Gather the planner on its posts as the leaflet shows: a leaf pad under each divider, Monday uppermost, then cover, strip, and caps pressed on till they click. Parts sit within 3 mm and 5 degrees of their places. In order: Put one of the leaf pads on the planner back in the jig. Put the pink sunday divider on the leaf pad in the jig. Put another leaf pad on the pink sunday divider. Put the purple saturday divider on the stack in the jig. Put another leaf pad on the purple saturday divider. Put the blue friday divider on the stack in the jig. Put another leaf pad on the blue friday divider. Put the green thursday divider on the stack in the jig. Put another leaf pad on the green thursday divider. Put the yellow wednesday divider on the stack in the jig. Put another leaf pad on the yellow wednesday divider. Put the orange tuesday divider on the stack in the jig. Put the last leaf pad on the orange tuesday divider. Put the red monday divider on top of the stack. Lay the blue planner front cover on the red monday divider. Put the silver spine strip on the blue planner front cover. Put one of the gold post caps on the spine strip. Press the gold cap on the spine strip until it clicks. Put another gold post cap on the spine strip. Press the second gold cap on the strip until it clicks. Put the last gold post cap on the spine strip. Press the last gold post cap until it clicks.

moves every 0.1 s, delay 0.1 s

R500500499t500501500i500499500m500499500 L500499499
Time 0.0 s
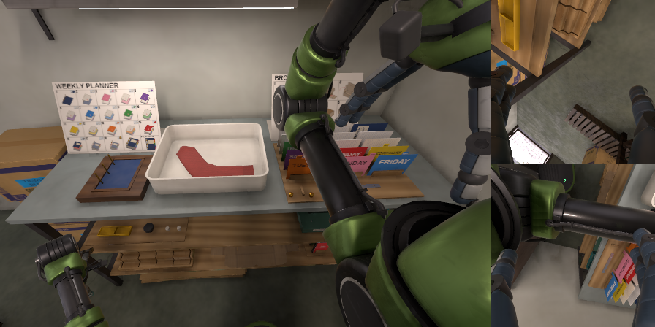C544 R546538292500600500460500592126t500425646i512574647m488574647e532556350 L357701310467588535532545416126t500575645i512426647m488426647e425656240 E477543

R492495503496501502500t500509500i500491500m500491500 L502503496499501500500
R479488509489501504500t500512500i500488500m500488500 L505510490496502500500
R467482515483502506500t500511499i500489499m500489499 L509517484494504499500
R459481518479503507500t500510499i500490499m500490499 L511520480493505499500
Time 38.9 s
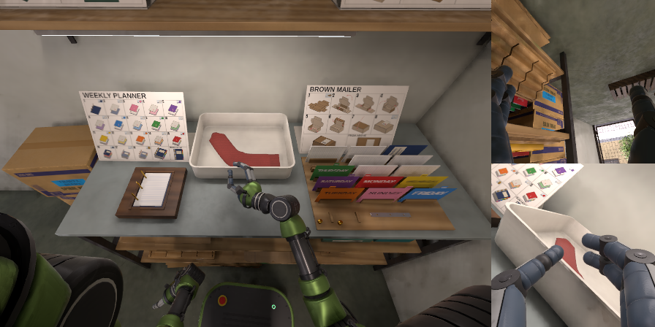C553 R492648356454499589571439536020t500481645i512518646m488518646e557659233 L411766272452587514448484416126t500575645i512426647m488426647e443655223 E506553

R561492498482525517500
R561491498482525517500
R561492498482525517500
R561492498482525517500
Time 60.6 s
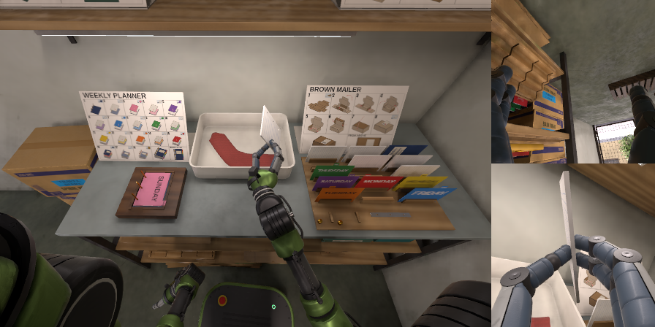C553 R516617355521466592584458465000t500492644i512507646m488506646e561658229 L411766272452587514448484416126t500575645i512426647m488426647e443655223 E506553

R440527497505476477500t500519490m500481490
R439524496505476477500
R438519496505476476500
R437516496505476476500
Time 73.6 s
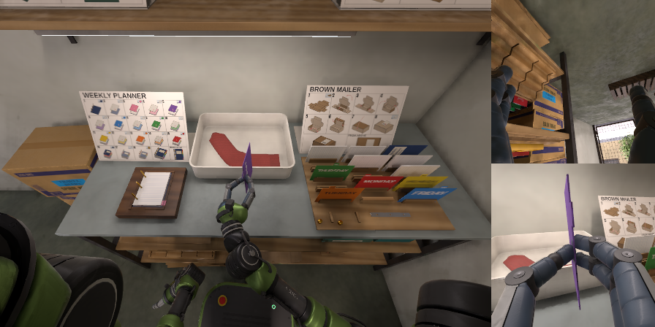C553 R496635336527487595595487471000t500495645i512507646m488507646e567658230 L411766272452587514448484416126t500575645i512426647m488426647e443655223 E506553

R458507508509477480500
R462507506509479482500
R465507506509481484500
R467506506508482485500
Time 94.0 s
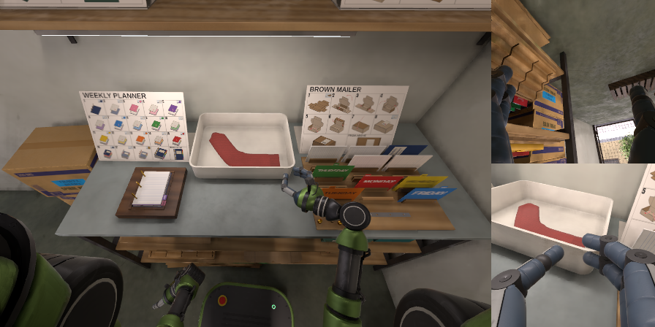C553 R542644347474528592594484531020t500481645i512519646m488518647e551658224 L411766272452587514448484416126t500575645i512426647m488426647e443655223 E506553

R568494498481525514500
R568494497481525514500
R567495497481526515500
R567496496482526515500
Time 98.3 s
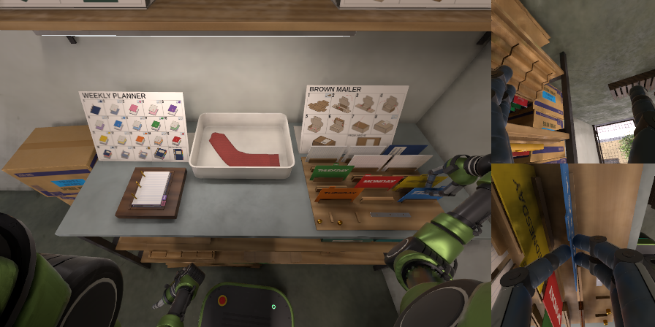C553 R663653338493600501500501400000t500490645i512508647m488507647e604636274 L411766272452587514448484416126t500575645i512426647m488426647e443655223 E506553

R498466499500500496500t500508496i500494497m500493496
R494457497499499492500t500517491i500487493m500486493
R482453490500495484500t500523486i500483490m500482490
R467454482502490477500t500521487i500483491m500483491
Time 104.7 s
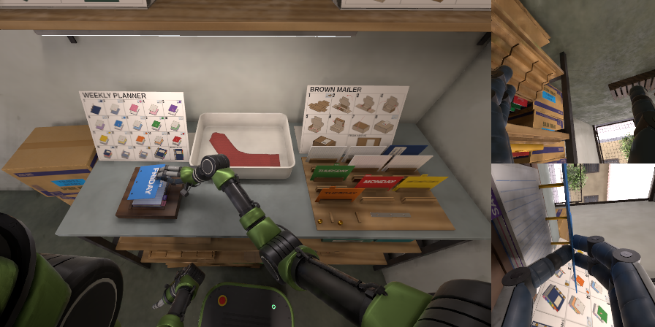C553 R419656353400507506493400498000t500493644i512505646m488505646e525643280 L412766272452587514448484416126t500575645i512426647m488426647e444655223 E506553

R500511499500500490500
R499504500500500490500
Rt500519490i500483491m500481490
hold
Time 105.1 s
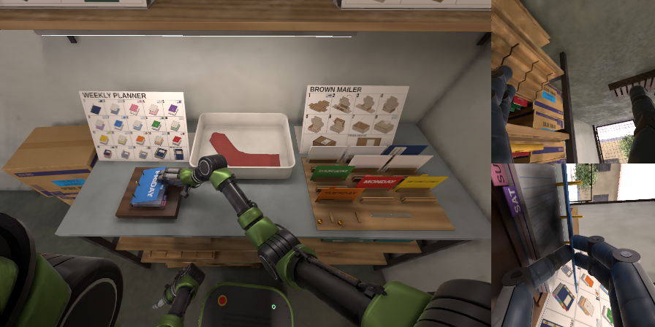C553 R419660353401516506484401498000t500493644i512505646m488505646e523642281 L412766272452587514448484416126t500575645i512426647m488426647e444655223 E506553

hold
R501499499
hold
R502498499t500510495i500491496m500490496
R503496499t500499500i500499500m500499500
R509494499t500499500i500501500m500501500
R517493498t500498500i500503500m500503500
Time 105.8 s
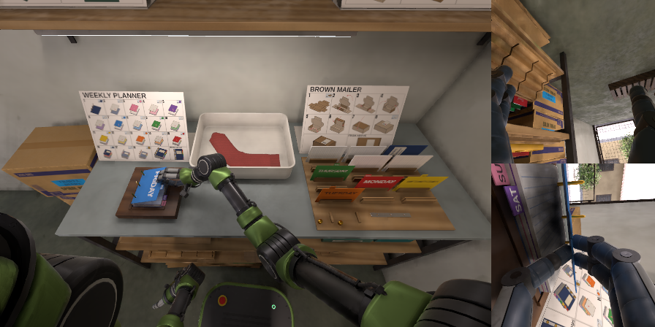C553 R419660353402517506483401498000t500491644i512506646m488505646e523641281 L412766272452587514448484416126t500575645i512426647m488426647e444655223 E506553

R528491499497504503500t500498499i500504499m500504499
R537489499493510508500t500492500i500509500m500510500
R545488500488516513500t500491500i500510500m500510500
R552490501485520517500t500494501i500508501
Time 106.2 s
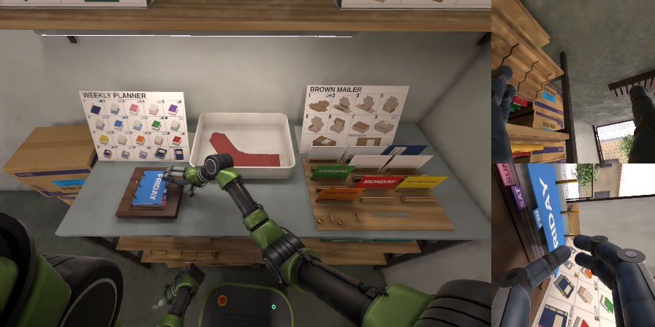C553 R427658353401514509486401502006t500487644i512510646m488510646e528645278 L412766272452587514448484416126t500575645i512426647m488426647e444655223 E506553

R556492501483522519500t500497501
R558495502483522520500
R559496502483522520500m500501500
R560496503483522520500
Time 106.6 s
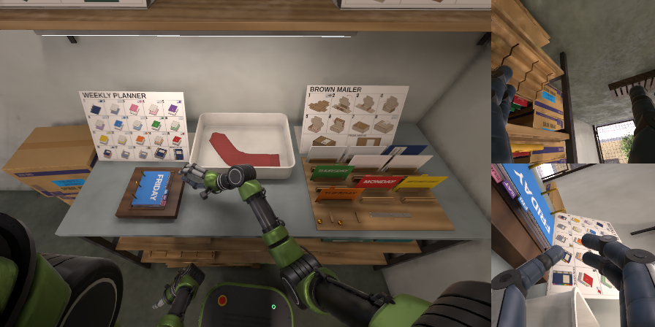C553 R444654354405499532508403521020t500481645i512518647m488518646e540653266 L412766272452587514448484416126t500575645i512426647m488426647e444655223 E506553

R560496502483523519500
R559497502483523519500
R558497501483523519500
R558497502483523519500
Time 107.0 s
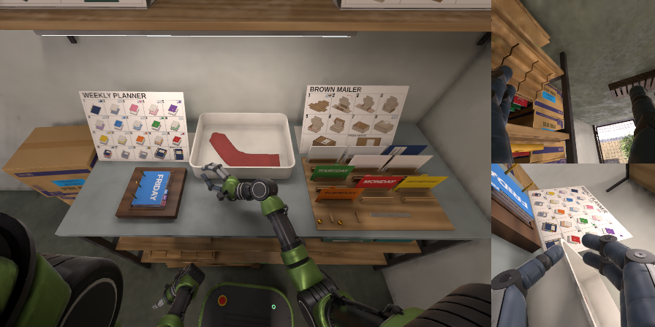C553 R465653356418488557536413534020t500481645i512518647m488518646e549657252 L411766272452587514448484416126t500575645i512426647m488426647e444655223 E506553

R558496502483523519500
R558496503483523519500
R557496503484523519500
R557496504484523519500
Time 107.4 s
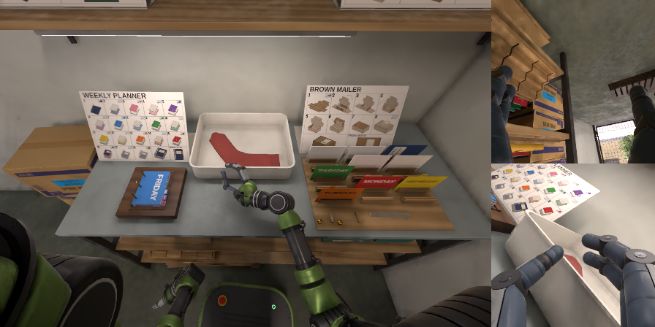C553 R485652358439486578563431537020t500481645i512518647m488518646e555659239 L411766272452587514448484416126t500575645i512426647m488426647e443655223 E506553

R557495505483523519500
R557494506483523519500
R557494507483523518500
R557494507483523518500
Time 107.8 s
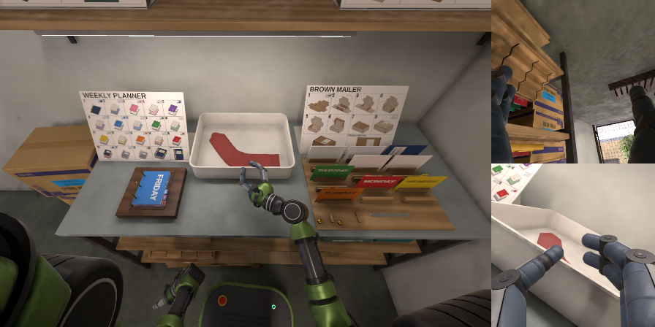C553 R504651360464493593584454529020t500481645i512518647m488518646e557658229 L411766272452587514448484416126t500575645i512426647m488426647e443655223 E506553

R557493508483523518500
R556492508483523519500
R556492509483523519500
R556493509483523519500
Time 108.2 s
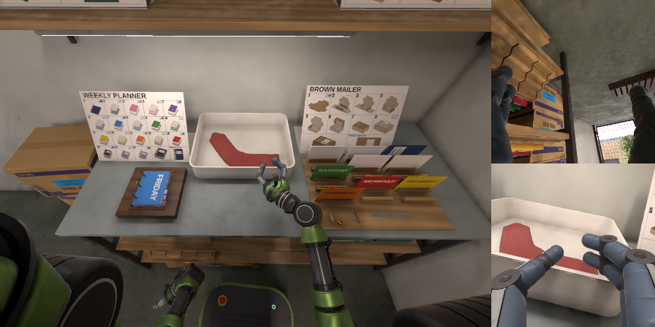C553 R524649363490508599597478512020t500481645i512518647m488518646e557658226 L411766272452587514448484416126t500575645i512426647m488426647e443655223 E506553

R556493509482524518500
R556493509482524518500
R556493509482524518500
R556494509483523519500
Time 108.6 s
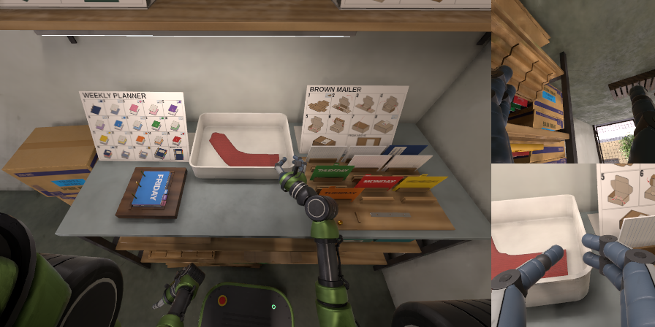C553 R543647366512528595599499488020t500481645i512518647m488518646e555658229 L411766272452587514448484416126t500575645i512426647m488426647e443655223 E506553

R557494509483523519500
R557494509482523519500
R558494509482524518500
R558494508482524518500
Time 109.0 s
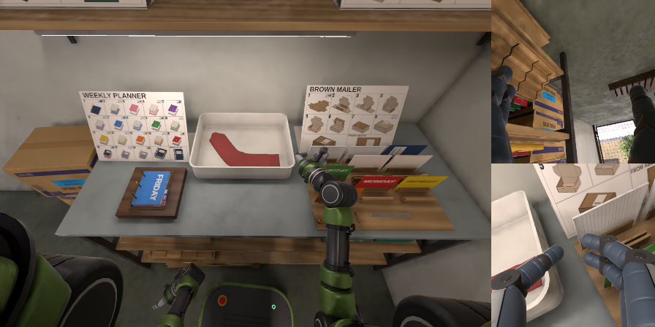C553 R563646369526551582591515461020t500481645i512518647m488518646e555659240 L411766272452587514448484416126t500575645i512426647m488426647e443655223 E506553

R559493508482524518500
R560492507481523518500
R562492507481523518500
R563492507481522517500
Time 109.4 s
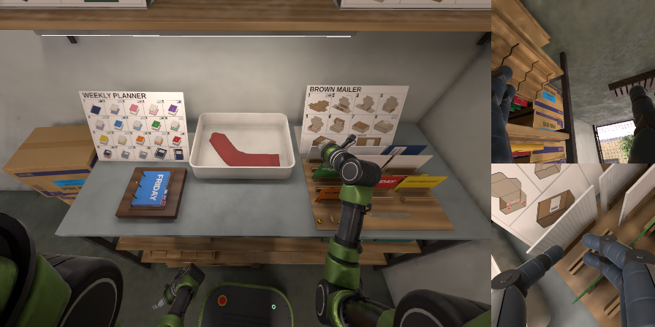C553 R583645372533572561573522435020t500481645i512518647m488518646e560657257 L411766272452587514448484416126t500575645i512426647m488426647e443655223 E506553

R563492506481523517500
R562493506482523518500m500503501
R559494505483523518500m500502501
R555496505484523518500
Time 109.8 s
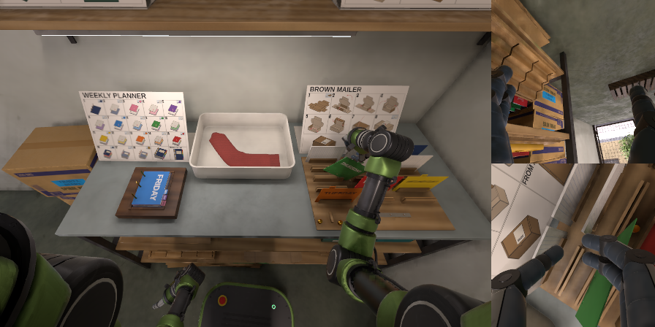C553 R604643373528590534549518414020t500481645i512518647m488518646e571649276 L411766272452587514448484416126t500575645i512426647m488426647e443655223 E506553

R549499505484523518500
R541502504486524518500
R531505503488523516500
R521508501490520514500
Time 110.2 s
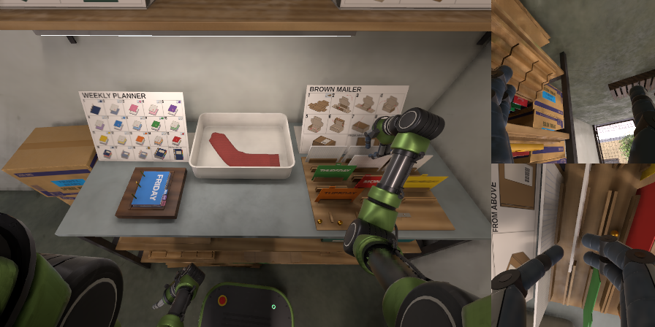C553 R621643375513599511521508402021t500481645i512518647m488519647e583638289 L411766272452587514448484416126t500575645i512426647m488426647e443655223 E506553

R511508500493515510500
R505505500
R501501500499504502500
hold
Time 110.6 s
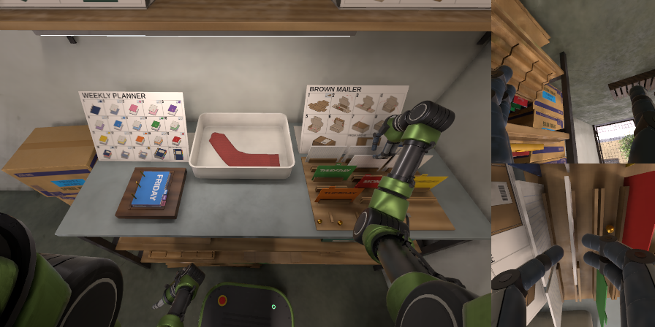C553 R626646375500600500501500400021t500481645i512518647m488519647e588633293 L411766272452587514448484416126t500575645i512426647m488426647e443655223 E506553

R499499499
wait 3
R499499499
R498499499
hold
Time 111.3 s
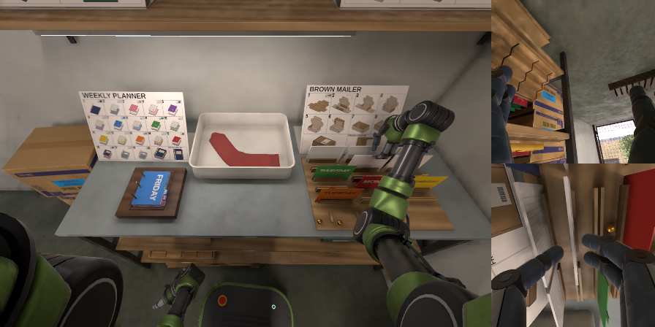C553 R626646375500600500499500400021t500481645i512518647m488519647e588633293 L411766272452587514448484416126t500575645i512426647m488426647e443655223 E506553

hold
hold
R500508499t500504500i500496500m500495500
R501515499t500505500i500495500
R501520499t500505500i500495500m500494500
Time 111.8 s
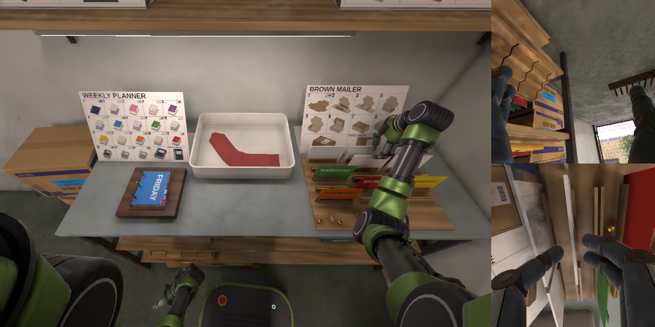C553 R626647375500600500500500400019t500481645i512518647m488518647e588633293 L411766272452587514448484416126t500575645i512426647m488426647e443655223 E506553

R501517499t500505500i500495500m500494500
R500511499t500505500i500495500m500494500
R499506499t500505500i500495500m500494500
R499502499t500505500i500495500m500494500
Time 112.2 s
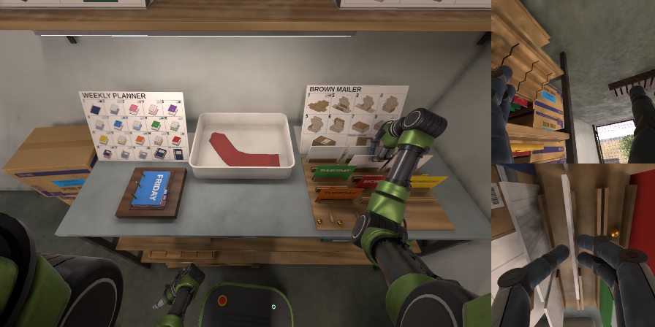C553 R626653375500600500499500400006t500488645i512511647m488511647e587635291 L411766272452587514448484416126t500575645i512426647m488426647e443655223 E506553

R499499499t500503500i500495500m500497500
R499491499t500504498i500497499m500495498
R499480499501500500500t500513493i500490495m500489494
R496465498502500497500t500521487i500484491m500482490
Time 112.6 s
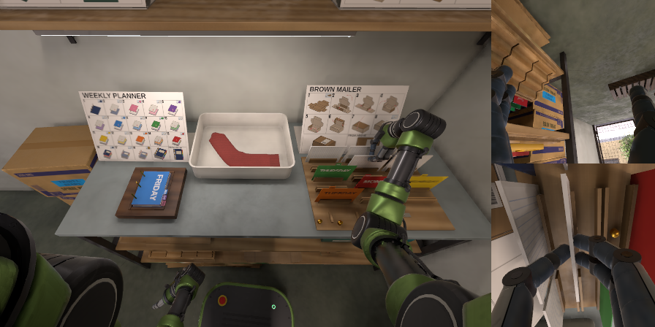C553 R626653375500600500499500400001t500490646i512508647m488508648e587635291 L411766272452587514448484416126t500575645i512426647m488426647e443655223 E506553

R491455495504499494500t500523487i500483491m500481490
R478450488508498487500i500483491
R465451480512497481500t500521488
R453456475515495476500
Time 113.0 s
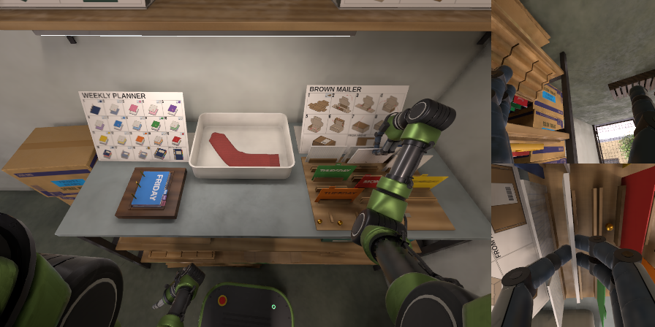C553 R624640374506600504501504400000t500492644i512507646m488507646e586635292 L411766272452587514448484416126t500575645i512426647m488426647e443655223 E506553

R446461472517494474500
R442468473519492474500
R440473474519491474500
R439479477519490474500
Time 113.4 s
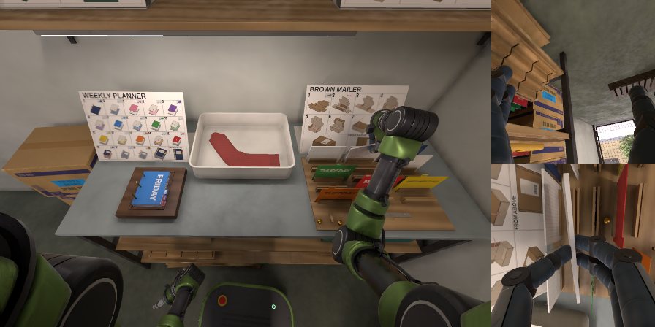C553 R608626366533591524511522403000t500492644i512507646m488507646e572645283 L411766272452587514448484416126t500575645i512426647m488426647e443655223 E506553

R438483480518488474500
R438490485517486474500
R438495489517485474500
R439501494516483475500
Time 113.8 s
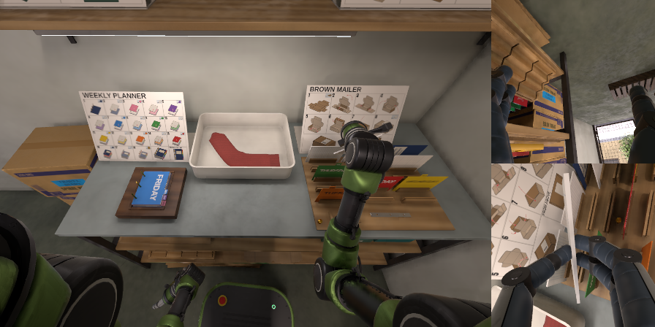C553 R588620360553570548532535412000t500492644i512507646m488507646e558654265 L411766272452587514448484416126t500575645i512426647m488426647e443655223 E506553

R439505497515482475500
R440510500514480476500
R440513502513479476500
R440516504512479476500
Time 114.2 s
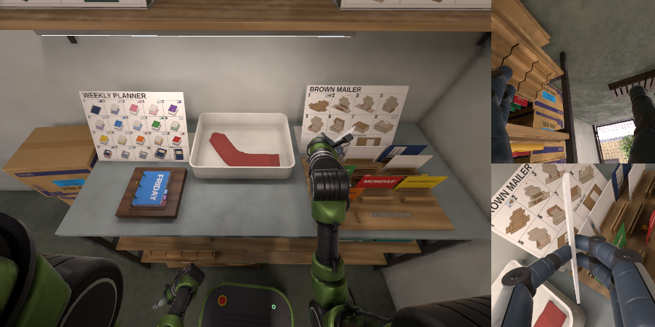C553 R568620360558543569559536428000t500492644i512507646m488507646e554658244 L411766272452587514448484416126t500575645i512426647m488426647e443655223 E506553

R440518505512479476500
R440519504511479476500
R441519503511478475500
R441519500511478475500
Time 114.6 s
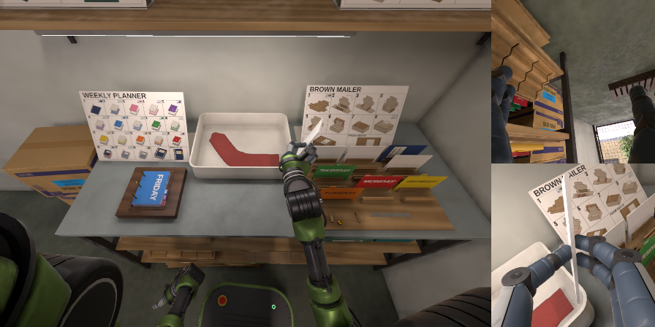C553 R547625362548517586582524449000t500492644i512507646m488507646e557658231 L411766272452587514448484416126t500575645i512426647m488426647e443655223 E506553

R441518498512478476500
R440517496512479476500
R440516494512479476500
R440515493512479475500
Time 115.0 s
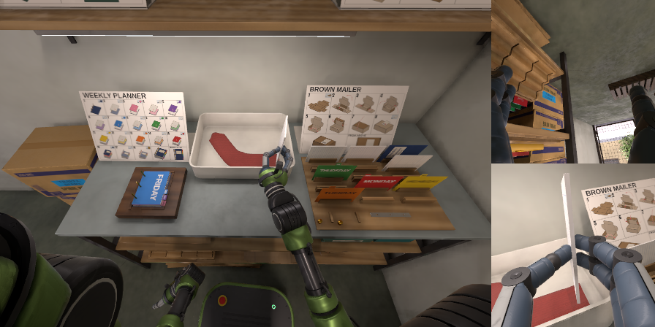C553 R527630362527494596596503473000t500492644i512507646m488507646e560658227 L411766272452587514448484416126t500575645i512426647m488426647e443655223 E506553

R439514491512479476500t500520489i500482490m500481490
R439512491512479476500
R439511490512478476500
R439510491513478476500
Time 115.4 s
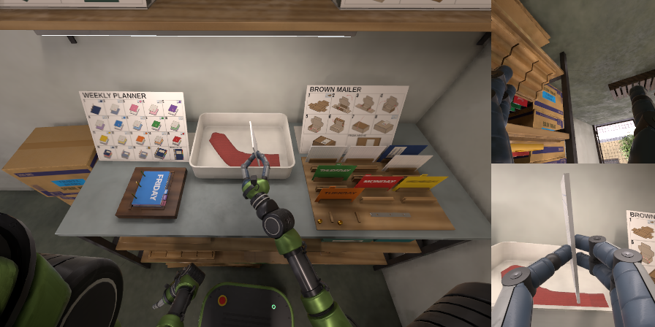C553 R506635359501477597597477494000t500492644i512507646m488507646e560658227 L411766272452587514448484416126t500575645i512426647m488426647e443655223 E506553

R440510491513477476500
R440509493513477476500
R440510494512477476500
R440509495512477477500
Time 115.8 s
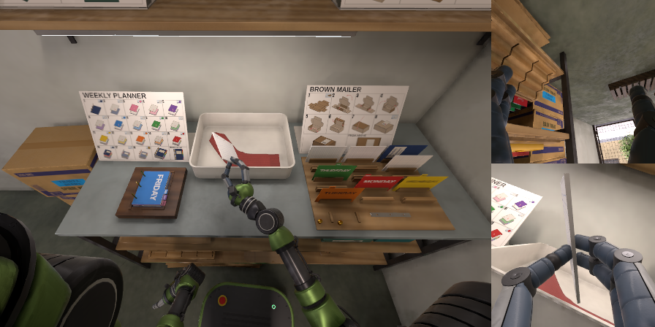C553 R485639356470467589586451511000t500492644i512507646m488507646e558658233 L411766272452587514448484416126t500575645i512426647m488426647e444655223 E506553

R440508496511477477500
R441507496511477477500
R440507496511477476500
R440507495512477476500
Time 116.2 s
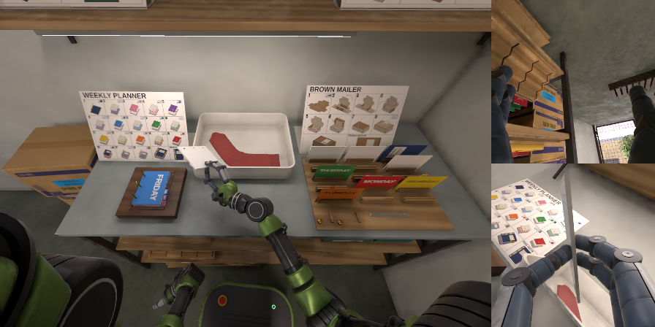C553 R464642354439468573565428523000t500492644i512507646m488507646e552658243 L411766272452587514448484416126t500575645i512426647m488426647e444655223 E506553

R440506494512477477500
R441505494512478477500
R442505494513478478500
R445506494514477479500
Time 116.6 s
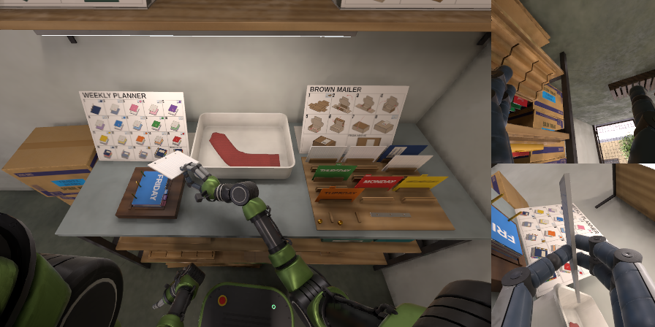C553 R443645352416479550537410524000t500492644i512507646m488507646e543656257 L412766272452587514448484416126t500575645i512426647m488426647e444655223 E506553

R450507494514476480500
R459509495515476483500
R468510496515477486500
R479510498514480489500
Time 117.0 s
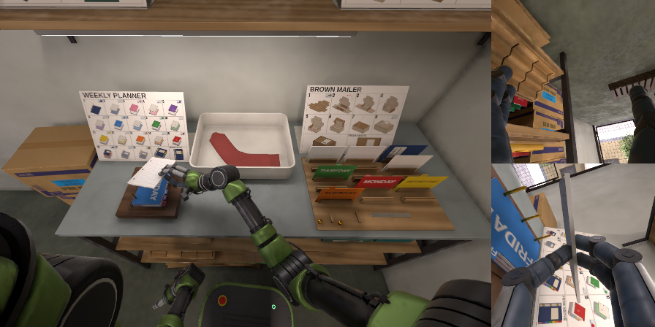C553 R425648350403494523509402515000t500492644i512507646m488507646e531649271 L412766272452587514448484416126t500575645i512426647m488426647e444655223 E506553

R488509499511483492500
R495506499507489496500
hold
hold
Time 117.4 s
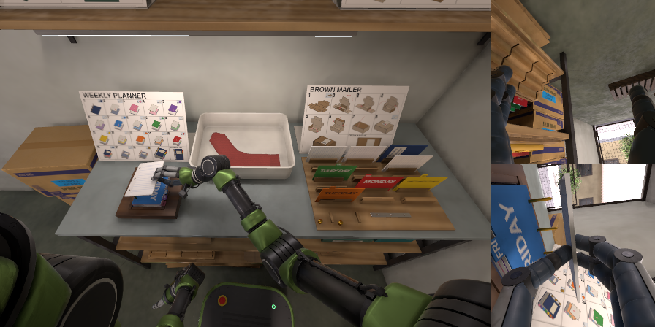C553 R419651349400503502497400501000t500492644i512507646m488507646e525643279 L412766272452587514448484416126t500575645i512426647m488426647e444655223 E506553

R501498499501500500500
hold
hold
R501504499501501500500
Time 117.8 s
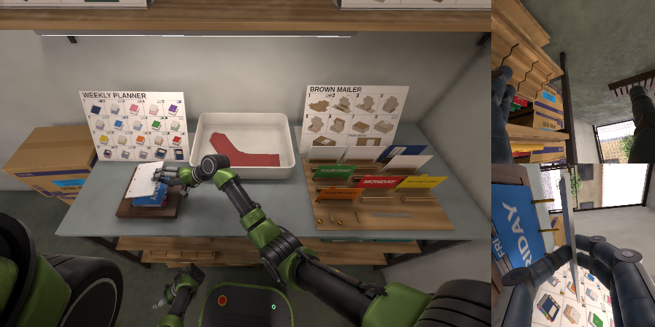C553 R419652349400503501497400500000t500492644i512507646m488507646e525643279 L412766272452587514448484416126t500575645i512426647m488426647e444655223 E506553

R502509499502501501500t500519490i500481490m500480489
R502512499
R501512499
R501513499
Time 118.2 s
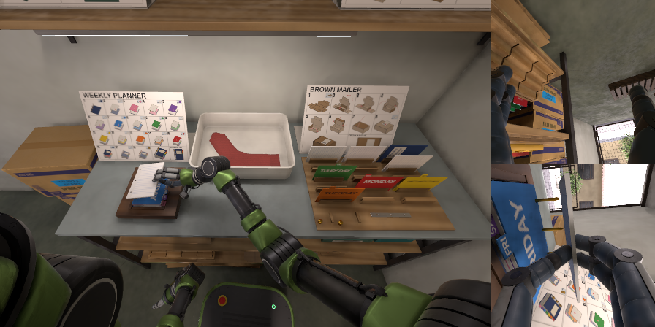C553 R419654349400503501497400499000t500492644i512507646m488507646e526644279 L412766272452587514448484416126t500575645i512426647m488426647e444655223 E506553

R501515499500500499500
R500512499500500495500
R500508499500500492500
R499503499500500492500
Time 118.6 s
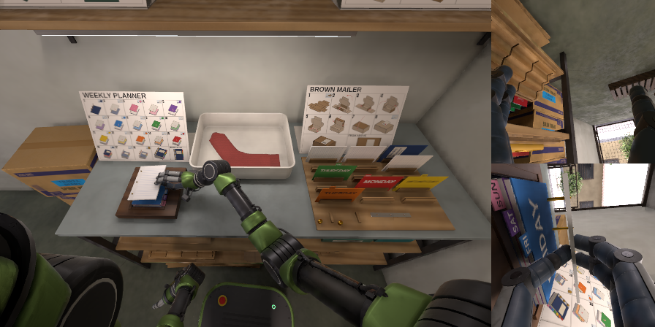C553 R419659349400504501496400498000t500492644i512507646m488507646e526644278 L412766272452587514448484416126t500575645i512426647m488426647e444655223 E506553

R500501499
hold
hold
hold
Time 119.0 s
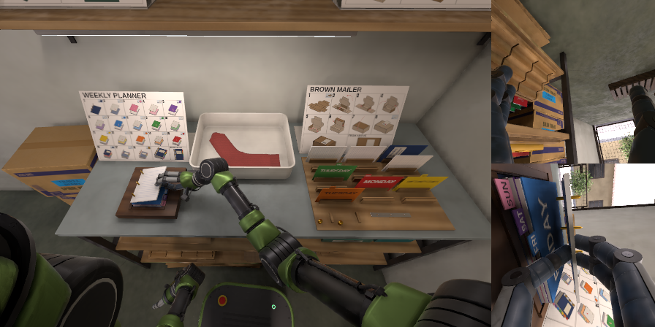C553 R419660349401511502489401499000t500492644i512507646m488507646e524643279 L412766272452587514448484416126t500575645i512426647m488426647e444655223 E506553

hold
hold
hold
R502499498
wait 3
R503497499t500515493i500486493m500485493
R505495499t500505498i500495498m500495498
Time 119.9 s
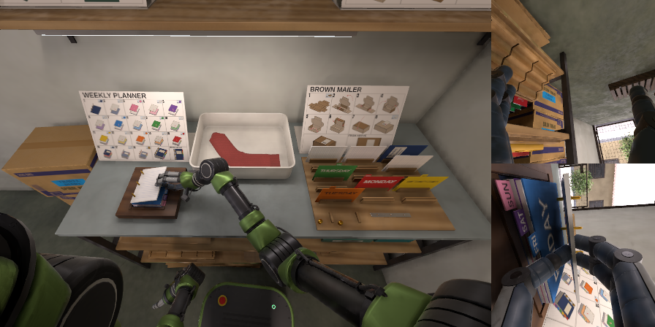C553 R419660349401511501489401499000t500492644i512507646m488507646e525643279 L412766272452587514448484416126t500575645i512426647m488426647e444655223 E506553

R513493499t500499500i500501500m500501500
R522491499499501501500t500498500i500502500m500502500
R531490499495507506500t500498500i500503500m500503500
R535489499491514512500t500497500i500504500m500504500
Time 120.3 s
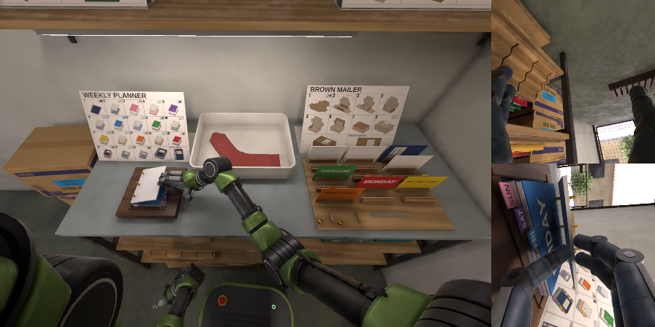C553 R424658349401511502489401499002t500490645i512509646m488509647e527644278 L412766272452587514448484416126t500575645i512426647m488426647e444655223 E506553

R539490499487519517500t500492500i500508500m500509500
R542490501485522520500i500507500
R546492502484522521500i500506500
R548493502483523521500t500497501
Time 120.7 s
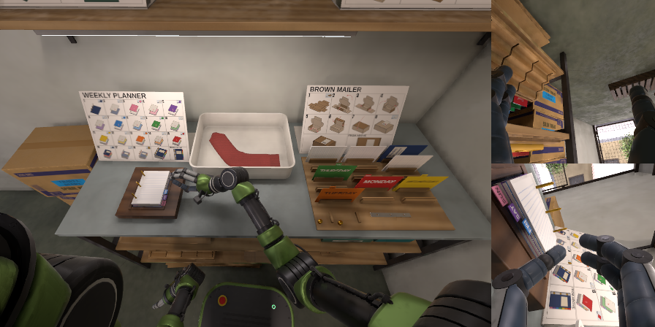C553 R436655350403494523509401514017t500482645i512516646m488517647e536651268 L412766272452587514448484416126t500575645i512426647m488426647e444655223 E506553

R549494502483523521500
R549495503483523521500m500501500
R549495503484523521500
R549495504484523521500
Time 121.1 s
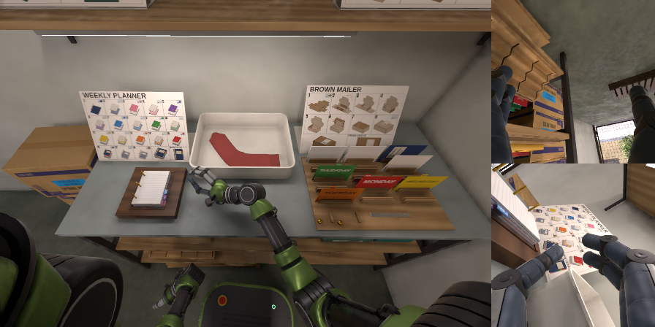C553 R453652352416480550537411527021t500480646i512519646m488518647e546657254 L411766272452587514448484416126t500575645i512426647m488426647e444655223 E506553

R549495503484523521500
R549495503484523521500
R549494503484523521500
R549494504484523521500
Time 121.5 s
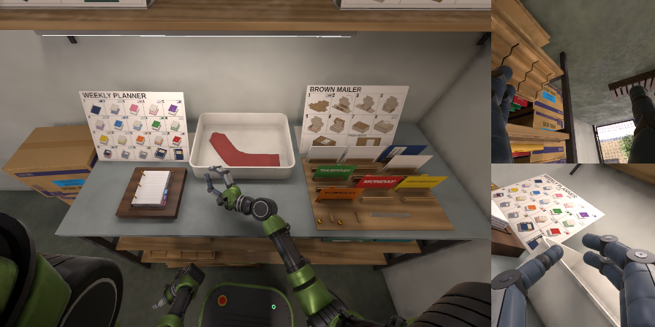C553 R470651354438474574564429529021t500480646i512519646m488519647e553659242 L411766272452587514448484416126t500575645i512426647m488426647e444655223 E506553

R549493504484523521500
R549493504484523520500
R549493504484523520500
R550493504483523520500
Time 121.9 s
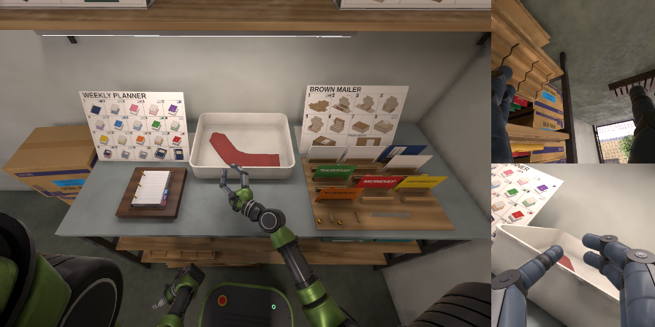C553 R487649356466479592585452520021t500480646i512519646m488519647e558658232 L411766272452587514448484416126t500575645i512426647m488426647e444655223 E506553

R550493504483523521500
R550493504484523521500
R550494504484524521500
R549494504484524521500
